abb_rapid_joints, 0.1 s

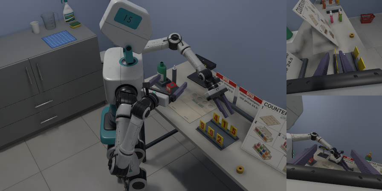R joints -18 59 85 136 -40 69 -11, 270 -250 480, 59 81 -7, 81 -59 4, 128. L joints 97 11 -114 76 -85 17 10, 616 -137 140, 42 -69 -59, -85 -52 1, 36. Torso joints 386. Base. Camera 115 -1384 1323, 1 78 -63, 100 -5 -4
T_ROB_R: MoveAbsJ [-18.4,59.4,85.1,135.8,-40.4,68.9,-10.7], vmax, fine, tool0;
T_ROB_R: g_MoveTo 128.0;
T_ROB_L: MoveAbsJ [97.1,10.9,-113.6,76.2,-85.2,16.8,9.8], vmax, fine, tool0;
T_ROB_L: g_MoveTo 36.5;
Set_torso [386.1];
Set_base [0.0,0.0,0.0];

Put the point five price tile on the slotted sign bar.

T_ROB_R: MoveAbsJ [-18.3,59.5,85.1,135.8,-40.3,68.8,-10.6], vmax, fine, tool0;
T_ROB_L: MoveAbsJ [92.4,4.4,-112.3,66.8,-83.6,15.9,5.4], vmax, fine, tool0;
